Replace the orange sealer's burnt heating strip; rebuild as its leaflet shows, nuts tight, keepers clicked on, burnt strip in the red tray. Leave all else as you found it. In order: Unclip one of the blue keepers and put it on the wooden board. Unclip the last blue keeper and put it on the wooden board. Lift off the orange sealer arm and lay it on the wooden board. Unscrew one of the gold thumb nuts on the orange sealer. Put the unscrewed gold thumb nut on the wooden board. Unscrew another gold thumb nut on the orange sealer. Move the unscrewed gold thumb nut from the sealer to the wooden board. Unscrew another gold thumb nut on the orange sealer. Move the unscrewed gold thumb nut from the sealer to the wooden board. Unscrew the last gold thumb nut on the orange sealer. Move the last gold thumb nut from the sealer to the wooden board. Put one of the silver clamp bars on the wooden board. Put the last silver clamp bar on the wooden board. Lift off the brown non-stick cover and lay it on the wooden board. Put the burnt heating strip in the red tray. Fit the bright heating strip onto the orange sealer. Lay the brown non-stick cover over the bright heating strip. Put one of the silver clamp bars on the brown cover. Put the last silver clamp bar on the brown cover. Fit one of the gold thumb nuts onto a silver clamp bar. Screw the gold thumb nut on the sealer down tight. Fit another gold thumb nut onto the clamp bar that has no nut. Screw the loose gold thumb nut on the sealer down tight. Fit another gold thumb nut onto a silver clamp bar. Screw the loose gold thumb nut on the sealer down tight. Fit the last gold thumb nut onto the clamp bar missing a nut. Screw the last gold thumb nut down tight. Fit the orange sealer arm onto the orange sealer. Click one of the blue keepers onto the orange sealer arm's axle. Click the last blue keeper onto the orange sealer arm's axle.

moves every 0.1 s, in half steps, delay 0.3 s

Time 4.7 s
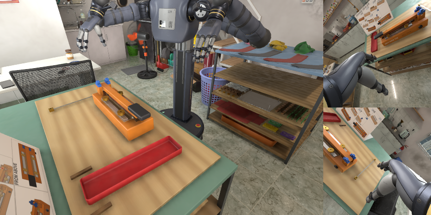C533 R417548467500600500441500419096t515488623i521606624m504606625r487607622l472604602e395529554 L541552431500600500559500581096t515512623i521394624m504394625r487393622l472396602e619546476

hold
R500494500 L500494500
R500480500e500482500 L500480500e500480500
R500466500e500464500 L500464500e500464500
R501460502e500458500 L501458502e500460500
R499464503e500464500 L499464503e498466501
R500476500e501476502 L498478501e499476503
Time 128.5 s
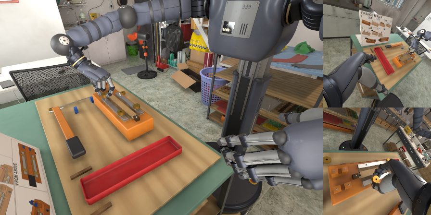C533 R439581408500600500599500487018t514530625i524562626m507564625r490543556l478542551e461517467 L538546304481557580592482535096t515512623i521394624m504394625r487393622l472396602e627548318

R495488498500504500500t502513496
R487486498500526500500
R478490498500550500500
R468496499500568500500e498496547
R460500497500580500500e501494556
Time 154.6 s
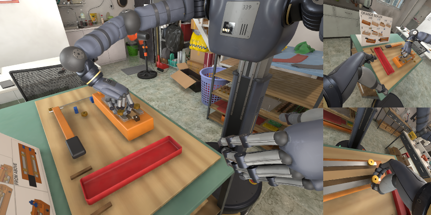C533 R461585380499600500599501484023t515527625i524566626m506565625r490543556l478541551e465521451 L538546304481557580592482535096t515512623i521394624m504394625r487393622l472396602e627549318

R499498503498606501500m500502500r500498504l500500502
R498498501498592501500l500499503e492458566 L500500500
R502498499497572499500r500498507l501498506 L500500500
R502498499497558499500r500500504e498454517 Le500500500
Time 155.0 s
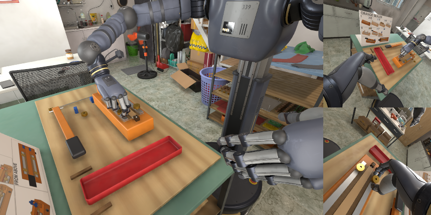C533 R461585380499600502557502418027t516525625i524568626m506567625r490543557l478541551e460517472 L538546304481557580592482535096t515512623i521394624m504394625r487393622l472396602e627549319

R498500501498556501500r500500504l500500503
R498500501500554500500m501500500l500500502
R502500499500548500500r500500502l500500502e501460490
R502498499500548500500
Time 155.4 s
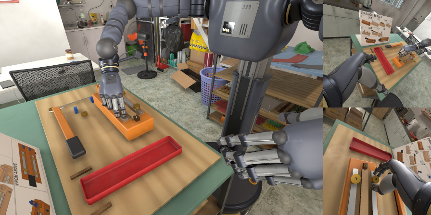C533 R461585380500600500510500401028t516525625i524568626m506568625r490541563l479539557e460506477 L538546304481557580592482535096t515512623i521394624m504394625r487393622l472396602e627549319

R502498499500548500500t499500500r500499501
R500502500500558500500r500499501
R498500501500572500500e499526482
R497498499500584500500i500501500
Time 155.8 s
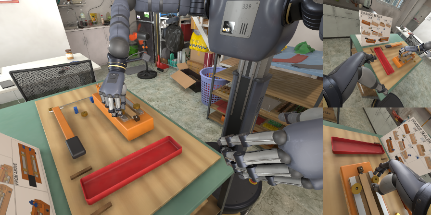C533 R462585380500600501474501403028t515525625i524568626m507568625r490541565l478539559e460502476 L538546304481557580592482535096t515512623i521394624m504394625r487393622l472396602e627549319

R501498497501594502500e504524444
R502502499501602502500
R501500497501606502500e514522413
R500500500500608500500
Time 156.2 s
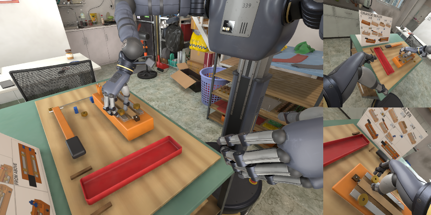C533 R461585381501600500422501437028t515525624i524569626m507568625r490540566l478539559e460508469 L538546304481557580592482535096t515512623i521394624m504394625r487393622l472396602e627549319

R500500500500608500500e525522412
R503502501503606501500
R502500499504606500500
R503502501504602498500e533512427
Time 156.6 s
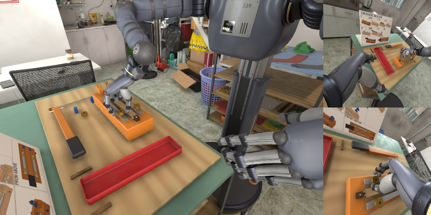C533 R461585380500600499401500513028t515525625i524569626m507568625r490540566l478539559e464513451 L538546304481557580592482535096t515512623i521394624m504394625r487393622l472396602e627549319

R504500503502576499500e524486448
R500496500500548500500e515482469
R501498502500524500500
hold
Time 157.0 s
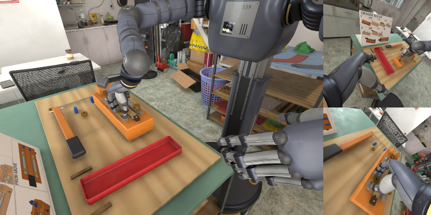C533 R461585380500600500434500575028t515525625i524569626m507568625r490540566l478539559e470516437 L538546304481557580592482535096t515512623i521394624m504394625r487393622l472396602e627549319

hold
hold
hold
Rt500505500i500495500m500496500
Rt500506500i500494500
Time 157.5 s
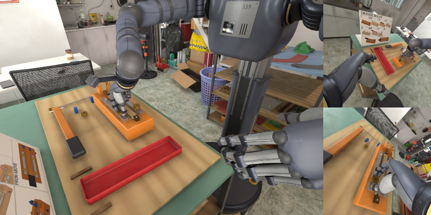C533 R461585380500600500442500582028t515525625i524569626m507568625r490540566l478539559e471515435 L538546304481557580592482535096t515512623i521394624m504394625r487393622l472396602e627549319

R500500500500496500500i500494500m500495500
R500500500500492500500t501500500i499494500m500495501
R498500501499480498500t501503499i499497499m500499500
R500500500499464498500t501509497i499496498m499498498r500500499
R499500498500434500500t501514496i499494497m499497497r500500497l501500497e482474530
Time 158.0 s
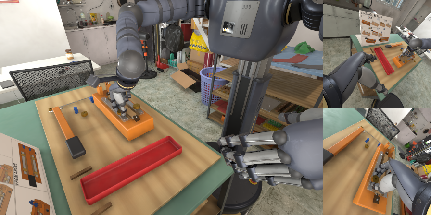C533 R461585380500600500440499580021t515528625i524564626m507564626r490540566l478539559e471515436 L538546304481557580592482535096t515512623i521394624m504394625r487393622l472396602e627549319

R499500498500408500500t500515496i499492498m500496498
R498498501500396500500r500500497e471466564
R498498501500394500500r500500497l500500498
R498500501500396500500l500500498e474470582
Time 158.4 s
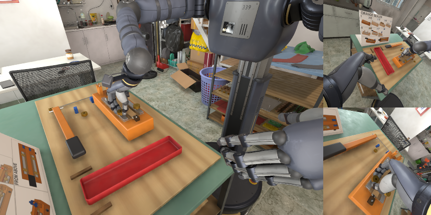C533 R461585380500600500410500543019t514530624i524564625m506563625r490540563l479540557e467510443 L538546304481557580592482535096t515512623i521394624m504394625r487393622l472396602e626549318

R499500498499396498500r500500497l500501498
R499500498499394498500e484478584
R500500500497396499500i499493498r500501497l500501498
R500500500497404499500e496480559
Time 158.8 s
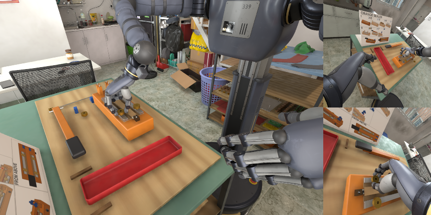C533 R461585380500600501407500464019t514529624i524563626m506563625r490540560l479540554e461504460 L538546304481557580592482535096t515512623i521394624m504394625r487393622l472396602e627548319

R500500500499412498500
R502500499499426498500t503513497r500501499l500501498e506456506
R502500499500448500500
R502500499500462500500
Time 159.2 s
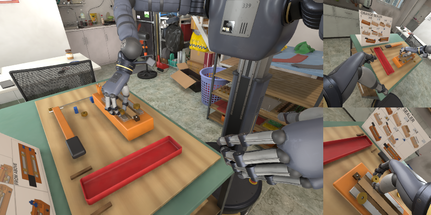C533 R461585380500600501456501410018t514530624i524563626m507564625r490541557l478541552e460499473 L538546304481557580592482535096t515512623i521394624m504394625r487393622l472396602e627549319

R499500498499466498500r499501499
R499500498500468500500
R501500497500468500500
R501500497500462500500e486574537
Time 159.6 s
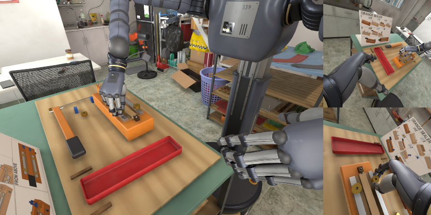C533 R461585380500600500489500401019t515530624i524563626m506563625r490542557l478542551e462490469 L538546304481557580592482535096t515512623i521394624m504394625r487393622l472396602e626549319

R502500499500452500500e488596536
R500500500500442500500e496596522 Le500500500
R500500500499438498500t500514496r500501500e501588502
R500500500499426498500e506580478
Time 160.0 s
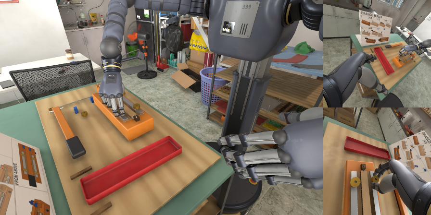C533 R461585380500600501518501402019t515529625i524563626m506562624r490542556l478542551e460503475 L538546304481557580592482535096t515512623i521394624m504394625r487393622l472396602e627549319

R500500500500406500500
R500502500500396500500
R500502500500394500500
R501500502500392500500
